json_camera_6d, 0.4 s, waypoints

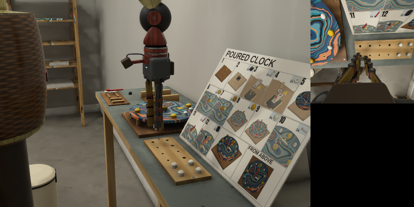R 3 46 912, 1 96 26, 31 25 -92, 12. Base. Camera 369, -1 -96 -27
{"arm": {"position": [0.003, 0.046, 0.912], "rotation": [0.950, -0.092, 0.299, 0.313, 0.247, -0.917], "gripper": 0.012}, "base": [0.000, 0.000, 0.000]}

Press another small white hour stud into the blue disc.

{"arm": {"position": [-0.020, 0.011, 0.996], "rotation": [0.951, -0.086, 0.298, 0.310, 0.253, -0.916], "gripper": 0.000}, "base": [0.000, 0.000, 0.001]}
